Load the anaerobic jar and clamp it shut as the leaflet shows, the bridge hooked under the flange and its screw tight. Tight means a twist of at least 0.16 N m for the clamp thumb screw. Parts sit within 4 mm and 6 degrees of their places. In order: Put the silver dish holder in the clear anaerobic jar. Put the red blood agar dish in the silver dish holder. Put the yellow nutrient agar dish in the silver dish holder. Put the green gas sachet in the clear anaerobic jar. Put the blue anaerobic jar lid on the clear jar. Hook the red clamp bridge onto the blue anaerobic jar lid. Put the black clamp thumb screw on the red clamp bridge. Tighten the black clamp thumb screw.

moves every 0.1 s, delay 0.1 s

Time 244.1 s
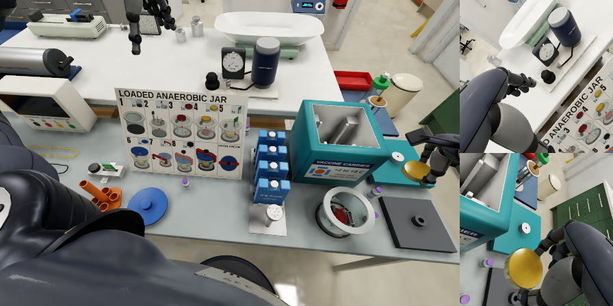C555 R615603308520598491543500590034t515512624i515577625m506545564r490543556l478542551e634566220 L460549359500600500458500409096t515512623i521394624m504394625r487393622l472396602e388546313

R466536489499485498500
R461533490499486500500e497512500
R459530489500488501500e497512502
R461524488500490500500
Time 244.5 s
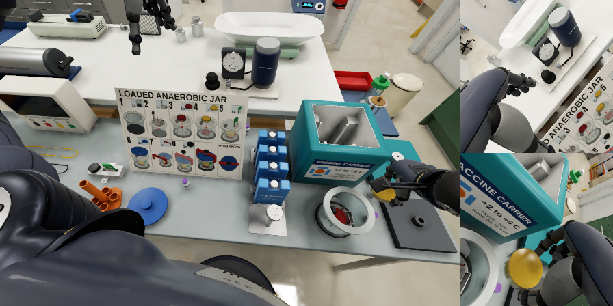C555 R601618302524597494522500598034t515512624i515577625m506545564r490543556l478542551e633571216 L460549359500600500459500409096t515512623i521394624m504394625r487393622l472396602e388546313

R467518488500492500500
R481509492
R493503497
hold
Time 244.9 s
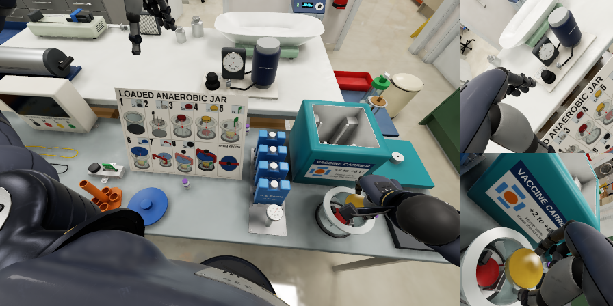C555 R588626298524597497510500599034t515512624i515577625m506545564r490543556l478542551e631576218 L460549359500600500459500409096t515512623i521394624m504394625r487393622l472396602e388546313

hold
hold
Rt499509499
R500504500
R500511500
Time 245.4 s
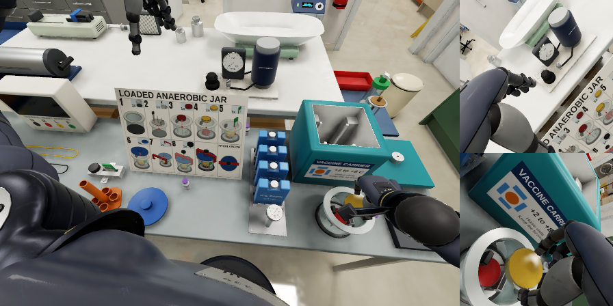C555 R587626298524597497510500599034t515512624i515577625m506545564r490543556l478542551e631576218 L460549359500600500459500409096t515512623i521394624m504394625r487393622l472396602e388546313

R500518500500499500500
R501523501
R500527500
R500529500
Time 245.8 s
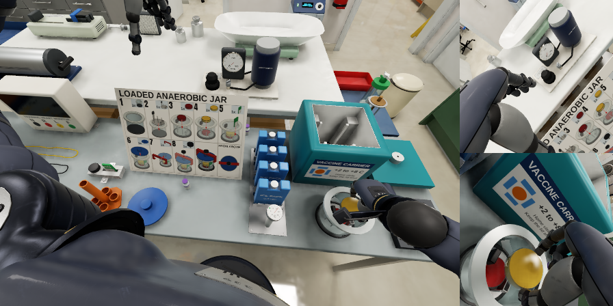C555 R587631298524597497510500600034t514512624i515577625m506545564r490543556l478542551e630579217 L460549359500600500459500409096t515512623i521394624m504394625r487393622l472396602e388546313

R500526500
R500519499
R500514499
R500512500
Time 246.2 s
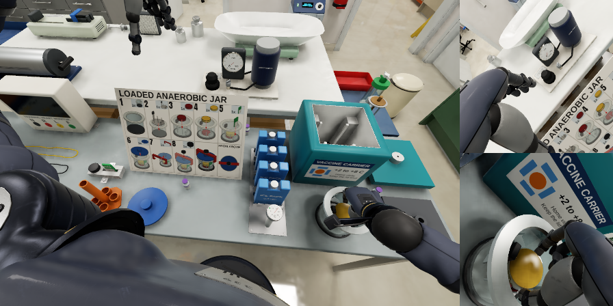C555 R587644298524597497510500600034t514512624i515577625m506545564r490543556l478542551e629583216 L460549359500600500459500409096t515512623i521394624m504394625r487393622l472396602e388546313

R500511500t502508500e499502502
R500511500
R500508500
hold
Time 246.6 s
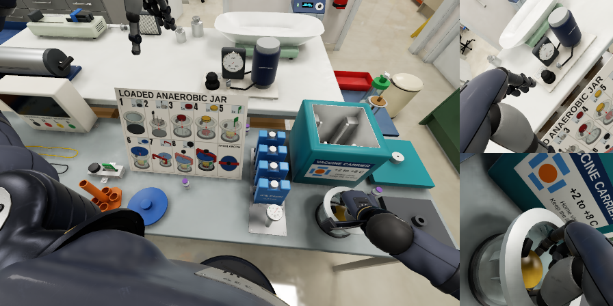C555 R587648298524597497510500600034t515512624i515577625m506545564r490543556l478542551e628584217 L460549359500600500459500409096t515512623i521394624m504394625r487393622l472396602e388546313

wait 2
Rt500504500i501496500
Rt500499500i500499500
Rt500499500i500501500
Rt500497500i500503500
Ri500503500
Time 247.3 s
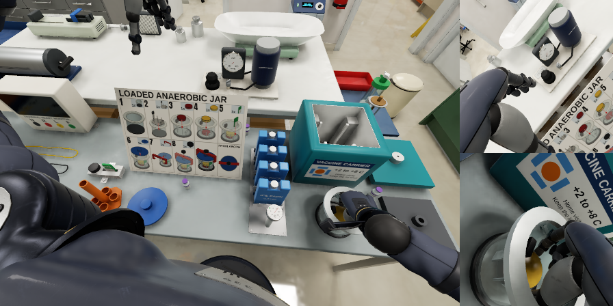C555 R587649298524597497510500600036t515510625i515578625m506545564r490543556l478542551e628585217 L460549359500600500459500409096t515512623i521394624m504394625r487393622l472396602e388546313

hold
Rt500498500i500503500
hold
R500499500t501500500i500501500
R500497500
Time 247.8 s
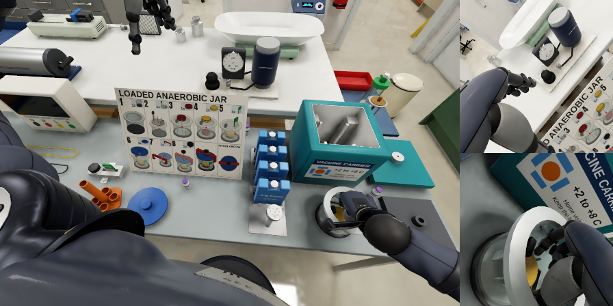C555 R587649298524597497510500600038t515509625i515579625m506545564r490543556l478542551e628585217 L460549359500600500459500409096t515512623i521394624m504394625r487393622l472396602e388546313

R500493500t500504500i500501500m500499511r500498510l501497508
R500488500
R500482500t499500500i499500500
R500474501t500506499i501493499m500500501r500500501l500500501
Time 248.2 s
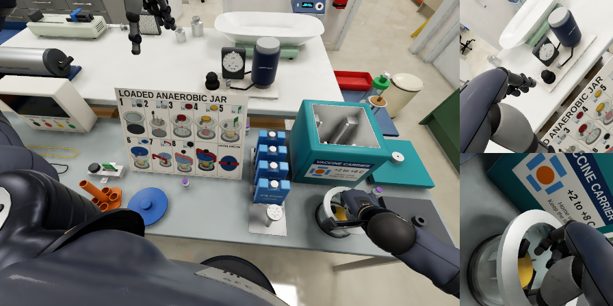C555 R587647298524597498510500600034t515512625i515579625m507543572r490540564l479539558e628584217 L460549359500600500459500409096t515512623i521394624m504394625r487393622l472396602e388546313

R500467501t500512498i501487498m500500497r500500497l500500498
R500464500t500501500i500503500m499500500r501500500l500501500
R500459499i499508501m500500501r500500501
R500452500e506480506
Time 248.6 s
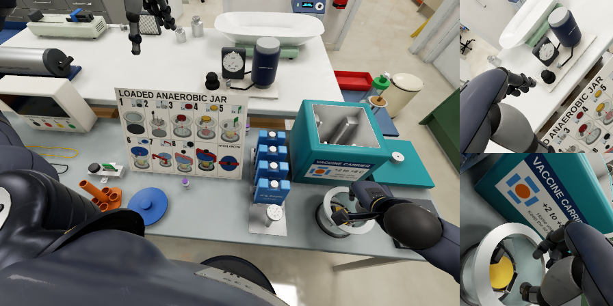C555 R587634298524597498510500600023t515519624i516571624m506544573r490540564l479539558e630579217 L460549359500600500459500409096t515512623i521394624m504394625r487393622l472396602e388546313

R500448500l500500501e506478508
R500447500e506479508
R500451500e504481509
R500457500
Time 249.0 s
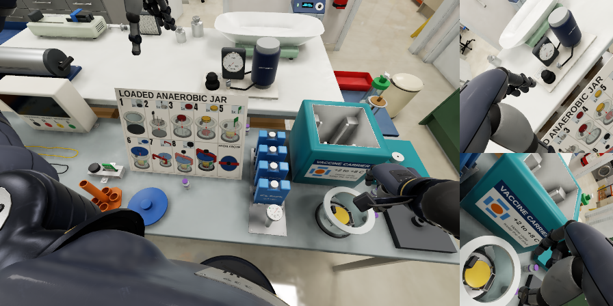C555 R587610298524597498510500600033t515514625i515580625m506544574r490540566l478539560e633571219 L460549359500600500459500409096t515512623i521394624m504394625r487393622l472396602e388546313

R500471500
R500487500
R500497500
hold
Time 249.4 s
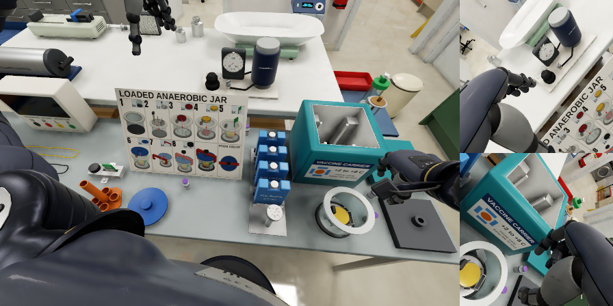C555 R587600298524597498510500600033t515514625i515580625m506544574r490540566l478539560e634566222 L460549359500600500459500409096t515512623i521394624m504394625r487393622l472396602e388546313

hold
B500500502
B500500510
B500500521
B500500532
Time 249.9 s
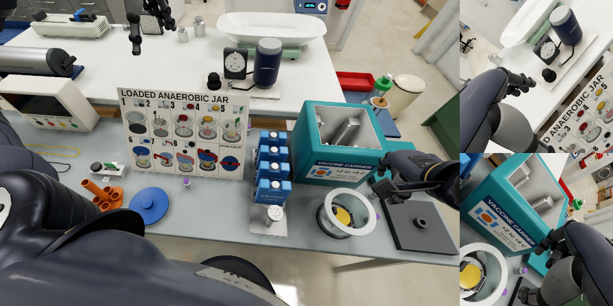C555 R587600298524597498510500600033t515514625i515580625m506544574r490540566l478539560e633566221 L460549359500600500459500409096t515512623i521394624m504394625r487393622l472396602e388546314

L498500500 B500500542
R498500501 B500500552
L498500499 B500500560
B500500566
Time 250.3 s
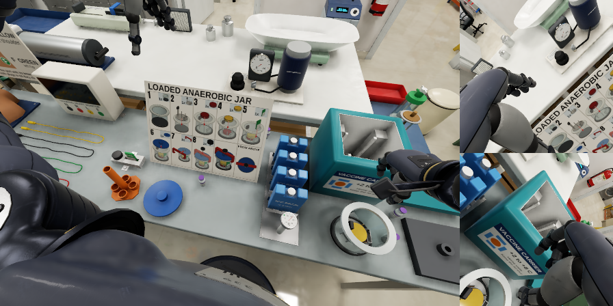C555 R587600298524597498510500600033t515514625i515580625m506544574r490540566l478539560e634566219 L459549359500600500459500409096t515512623i521394624m504394625r487393622l472396602e390546315

L499500500 B500500572
B500500576
B500500579
B500500581
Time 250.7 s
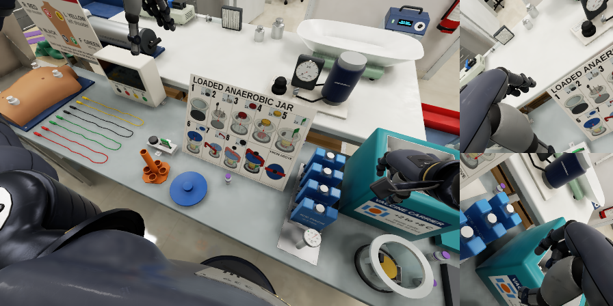C555 R587600298524597497510500600033t515514625i515580625m506544574r490540566l478539560e634566218 L459549359500600500459500409096t515512623i521394624m504394625r487393622l472396602e390546316

B500500581
R500499500 B500500579
B500500575
B500500570
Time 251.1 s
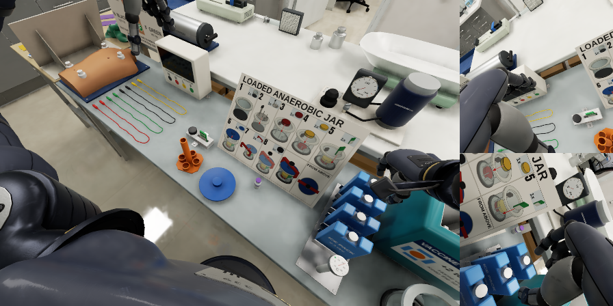C555 R587600298524597497510500600033t515514625i515580625m506544574r490540566l478539560e634566222 L459549359500600500459500409096t515512623i521394624m504394625r487393622l472396602e387546312

B500500564
B500500556
B500500548
B500500538
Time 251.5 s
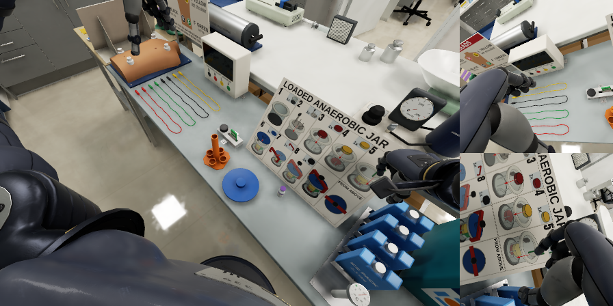C555 R587600298524597497510500600033t515514625i515580625m506544574r490540566l478539560e634566220 L459549359500600500459500409096t515512623i521394624m504394625r487393622l472396602e389546314

R501500499 B500500528
L502500500 B500500517
R501500498
R501501499
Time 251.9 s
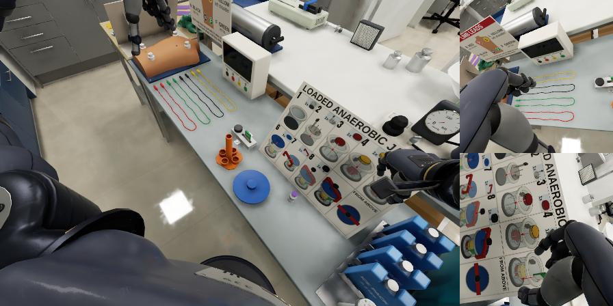C555 R587600298524597497510500600033t515514625i515580625m506544574r490540566l478539560e634566222 L460549359500600500458500409096t515512623i521394624m504394625r487393622l472396602e388546313

hold
hold
hold
R499500502t500502500i500499500
R496503509500498500500t500504500i500497500
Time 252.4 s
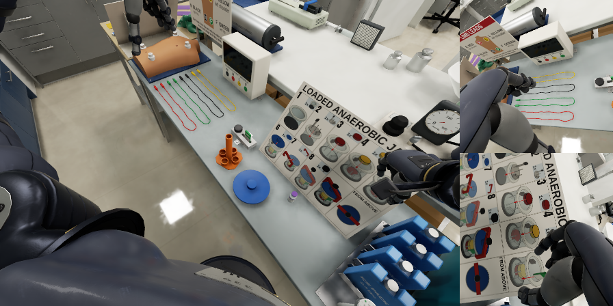C555 R587600298524597498510500600033t515514625i515580625m506544574r490540566l478539560e634566222 L460549359500600500459500409096t515512623i521394624m504394625r487393622l472396602e387546313

R492506519500496500500t500511499i501489499m500500498r500500498l501500498
R485511530500494500500t500503500i501496500m499500500r501500500l501500500
R478514538500493499500t500499500i500501500m500500501r500500501
R472516540500491497500l500500501
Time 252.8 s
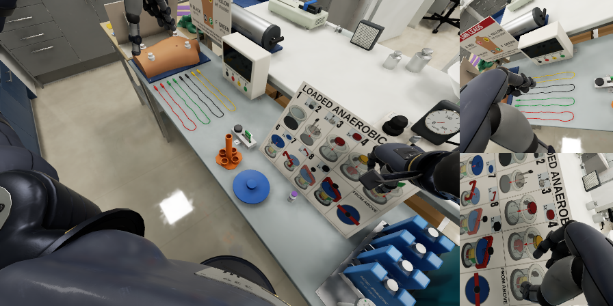C555 R585602304524597498506500600022t515521624i515573625m506544573r490540565l479539559e632569230 L460549359500600500459500409096t515512623i521394624m504394625r487393622l472396602e387546313

R469516539501490495500
R468516536501490494500
R467517535501490494500e477508540
R466517534502489494500e475506537
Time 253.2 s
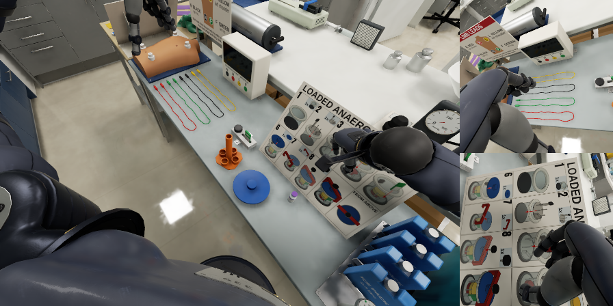C555 R571609322530595502491501600027t515518624i515576625m506544574r490540566l479539560e623576249 L460549359500600500459500409096t515512623i521394624m504394625r487393622l472396602e388546313

R466517534502489494500e474507534
R465518533502489494500e471508532
R465518533503489494500e470507530
R465518533503489494500e470506527
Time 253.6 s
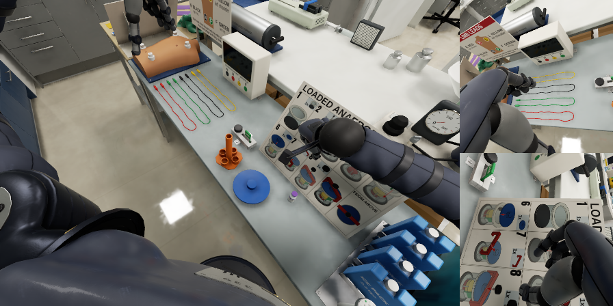C555 R557617337538592509475501597027t515518624i515576625m506544574r490540566l479539560e612578264 L460549359500600500459500409096t515512623i521394624m504394625r487393622l472396602e388546313

R465517532503490494500e468505526
R465517532503490494500e467504524
R465518533503489495500
R466518533503489495500
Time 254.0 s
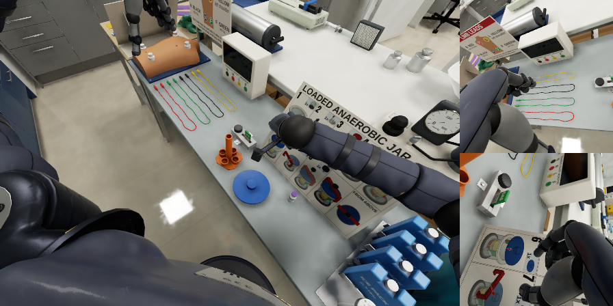C555 R542624351544588518461501592027t515518624i515576625m506544574r490540566l479539560e598581276 L460549359500600500459500409096t515512623i521394624m504394625r487393622l472396602e387546313

R466517533504490495500
R466517533504490496500
R466517532502491498500
R469515529501492499500e463499513
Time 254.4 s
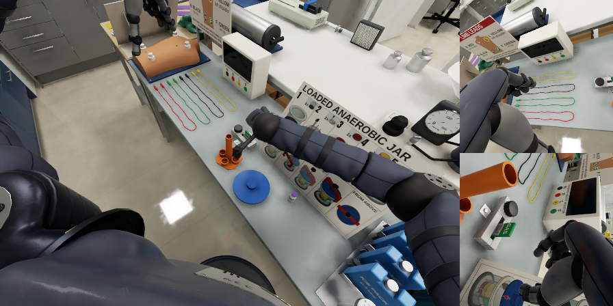C555 R529631364547584527449501586027t515518624i515576625m506544574r490540566l479539560e581583284 L460549359500600500459500409096t515512623i521394624m504394625r487393622l472396602e387546313

R474511525501494500500e468497510
R486506515501496501500
hold
R501500500
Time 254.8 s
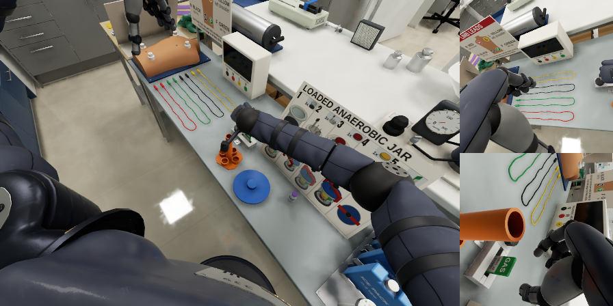C555 R517636376546583533440501580027t515518624i515576625m506544574r490540566l479539560e568582288 L460549359500600500459500409096t515512623i521394624m504394625r487393622l472396602e388546313

hold
R500501500
R500508500
R501515499501501500500
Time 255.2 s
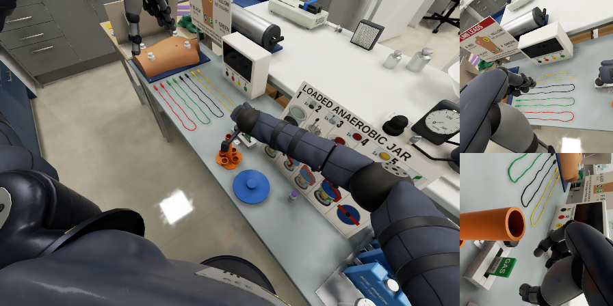C555 R516637377545583533440500580027t515518624i515576625m506544574r490540566l479539560e568582288 L460549359500600500458500409096t515512623i521394624m504394625r487393622l472396602e387546313

R501517499
R501516499
R501514499
R500511500
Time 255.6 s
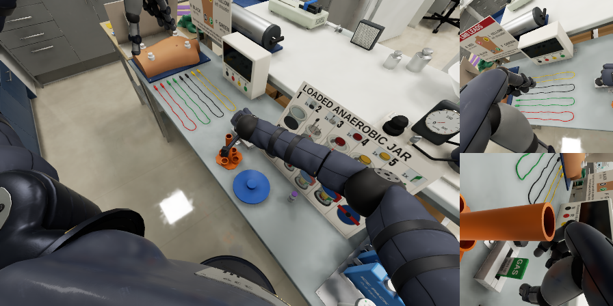C555 R517643376545583533441500581027t515518624i515576625m506544574r490540566l479539560e566586287 L460549359500600500459500409096t515512623i521394624m504394625r487393622l472396602e387546313

R500506500
hold
hold
Rt500505500i500496500
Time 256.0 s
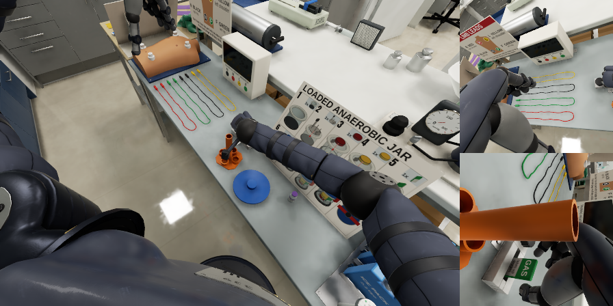C555 R517646376545583534441500581027t515518624i515576625m506544574r490540566l479539560e565587286 L460549359500600500459500409096t515512623i521394624m504394625r487393622l472396602e388546313

Rt500506500i500495500
R500500500t500506500
Rt500505500i500496500
Rt500504500i500496500
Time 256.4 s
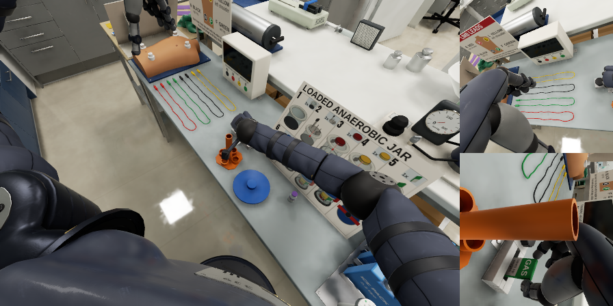C555 R517646376545583534441500581019t515523624i515572625m507544574r490540566l479539560e565587286 L460549359500600500459500409096t515512623i521394624m504394625r487393622l472396602e388546313

Rt500504500i500496500
Rt500503499i500497499m500500499r500500499
Rt501507498i501493498m500500497r500500497l500500498
R500499500t501508498i501492498l501500497
R500494500t501509498m500500497r500500497
R500487500t500508498m500500497r500500497l501501497
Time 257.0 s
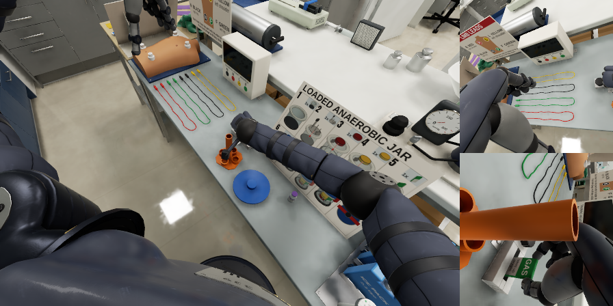C555 R517646376545583534441500581016t515526624i515569625m507544572r490540564l479539557e565587286 L460549359500600500459500409096t515512623i521394624m504394625r487393622l472396602e388546313

R501483499m500500497r500500497
R500479499m500500497r500500497l500500498
R500468500m500500497r500501497l500500498e508483506
R500456501e509477508
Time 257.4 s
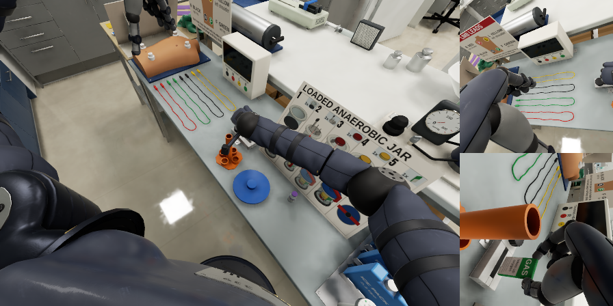C555 R517638376545583534441499581015t515526624i515569625m507544568r490540560l479540555e568584287 L460549359500600500459500409096t515512623i521394624m504394625r487393622l472396602e388546313

R500449500m500500497r500501497l500501498e510475507
R500447500e509473507
R500446500e507471507
R500445500m500501498r500501499l500501499e506463508
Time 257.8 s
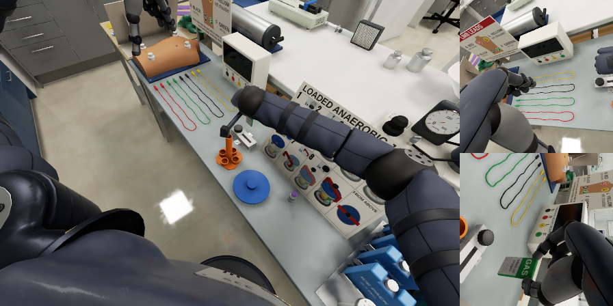C555 R517616376545583534441499580015t515526624i515569625m507544565r490541557l478541552e572574290 L460549359500600500459500409096t515512623i521394624m504394625r487393622l472396602e387546313

R500445500e505459507
R500445500e504455505
R500446500e502456503
R500447500e501454500
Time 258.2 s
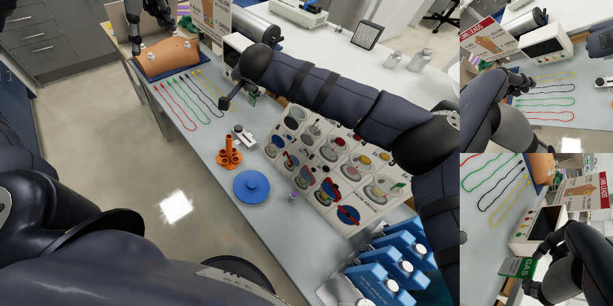C555 R517593376545583534441499580016t515526624i515569625m507545563r490542556l478542551e574557293 L460549359500600500458500409096t515512623i521394624m504394625r487393622l472396602e387546313

R500453499e499461499
R500461500e498470498
R500478500e497480499
R501492500e500493499
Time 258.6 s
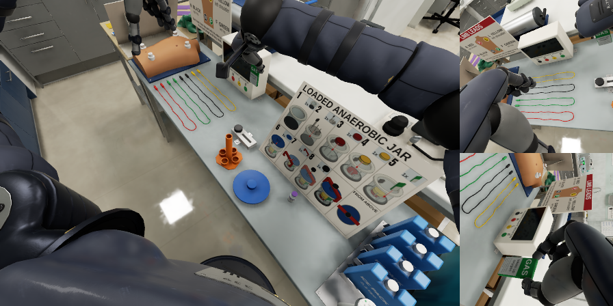C555 R517575376545583534441499581016t515526624i515569625m507545563r490542556l478542551e574541293 L460549359500600500458500409096t515512623i521394624m504394625r487393622l472396602e388546313

hold
hold
hold
B500500496
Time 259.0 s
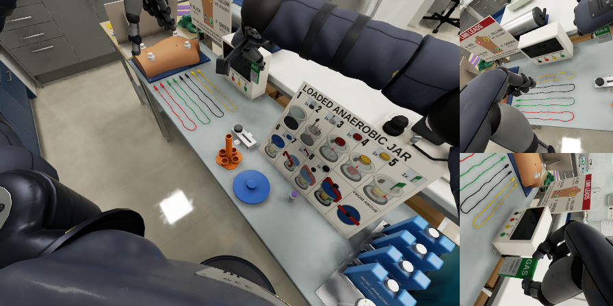C555 R517574376545583534441500581016t515526624i515569625m507545563r490542556l478542551e574539292 L460549359500600500459500409096t515512623i521394624m504394625r487393622l472396602e387546313

B500500489
R500500500 B500500479
R502500500 L502500500 B500500470
B500500462
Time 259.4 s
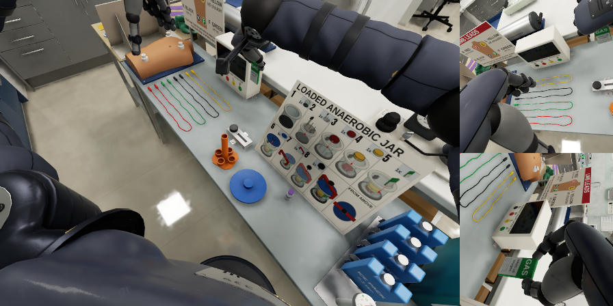C555 R517574376545583534441500581016t515526624i515569625m507545563r490542556l478542551e574539293 L460549359500600500459500409096t515512623i521394624m504394625r487393622l472396602e388546313

B500500455
R501500499 L502500500 B500500448
B500500441
B500500435
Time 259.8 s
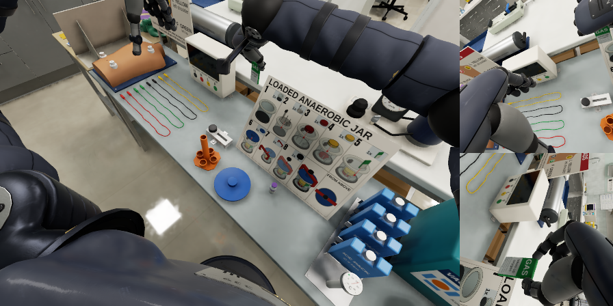C555 R517574376545583534441500581016t515526624i515569625m507545563r490542556l478542551e572539294 L460549360500600500458500409096t515512623i521394624m504394625r487393622l472396602e386546311

R502500500 B500500430
L501499499 B500500425
L501499499 B500500422
B500500419
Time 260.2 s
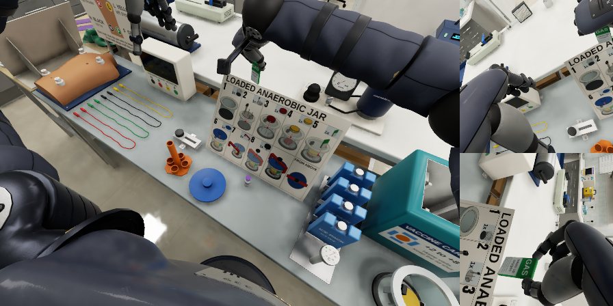C555 R517574376545583534441500581016t515526624i515569625m507545563r490542556l478542551e572539295 L460549360500600500459500409096t515512623i521394624m504394625r487393622l472396602e385546310

B500500417
R501499499500501500500 B500500416
B500500416
B500500417
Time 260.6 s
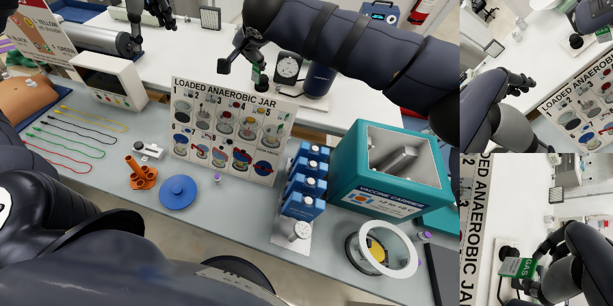C555 R518574376545583533441500581016t515526624i515569625m507545563r490542556l478542551e572539295 L460549360500600500459500409096t515512623i521394624m504394625r487393622l472396602e385546310

B500500418
B500500421
B500500424
R499500499 B500500429
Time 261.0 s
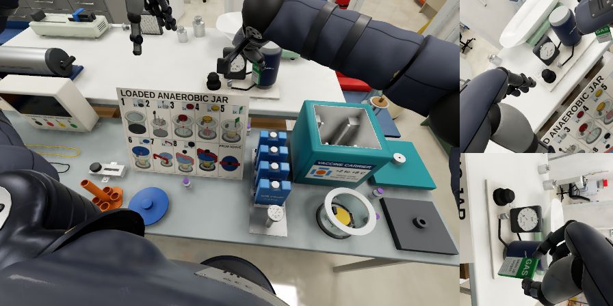C555 R518574376545583533441500581016t515526624i515569625m507545563r490542556l478542551e574539292 L460549360500600500459500409096t515512623i521394624m504394625r487393622l472396602e388546313

B500500434
B500500440
B500500446
R499499500 L499500499 B500500453
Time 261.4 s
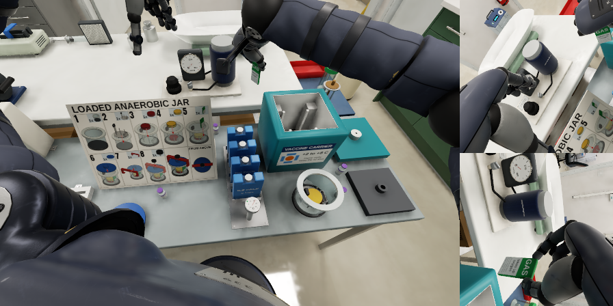C555 R517574376545583533441500581016t515526624i515569625m507545563r490542556l478542551e572539294 L460549360500600500459500409096t515512623i521394624m504394625r487393622l472396602e386546311

B500500461
B500500469
B500500477
R498500500500499500500 L498500500 B500500486
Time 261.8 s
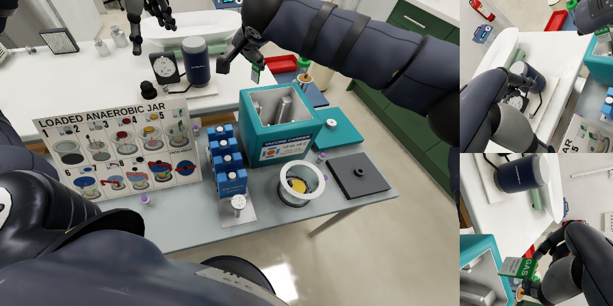C555 R517574376545583533441499581016t515526624i515569625m507545563r490542556l478542551e573539293 L460549359500600500459500409096t515512623i521394624m504394625r487393622l472396602e388546313

hold
hold
L499500499
hold
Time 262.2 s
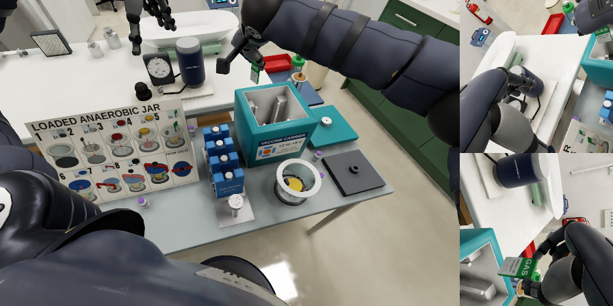C555 R517574376545583533441499581016t515526624i515569625m507545563r490542556l478542551e574539293 L460549360500600500459500409096t515512623i521394624m504394625r487393622l472396602e388546313

hold
hold
hold
Li501500500r500508501l500501501
Li502500500m501500500r500538496l502520507
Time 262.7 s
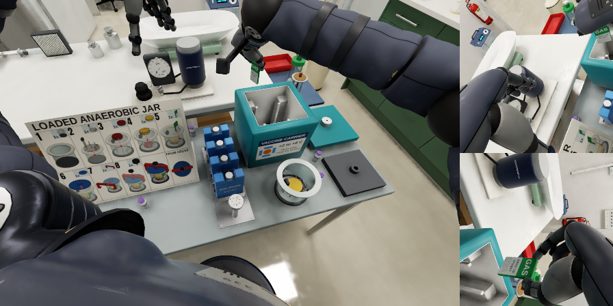C555 R517574376545583533441500581016t515526624i515569625m507545563r490542556l478542551e573539293 L460549359500600500459500409096t515512623i521394624m504394625r487393622l472396602e387546313

Li502500500m502500500r502562471l505552498
Lr502552450l507561471
Lr503524452l505539452
Ll502512465
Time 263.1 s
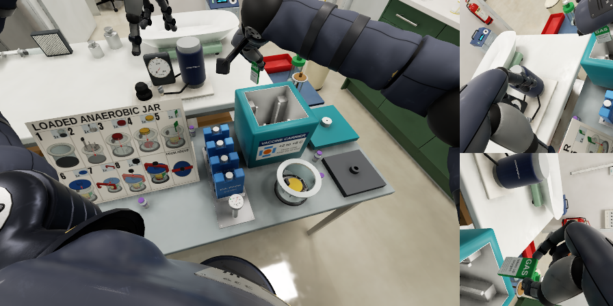C555 R517574376545583533441500581016t515526624i515569625m507545563r490542556l478542551e574539293 L460549359500600500459500409096t515512623i523394624m506394625r489456592l477450598e387546313

Lr500500492l500499484
Lr500500498l500499496
R504502494500501500500 L498503497500502500500t500492501i500511501m500508500l500499497
R511505485500502500500 L494509493500506500500t500488501i500515501m500512500
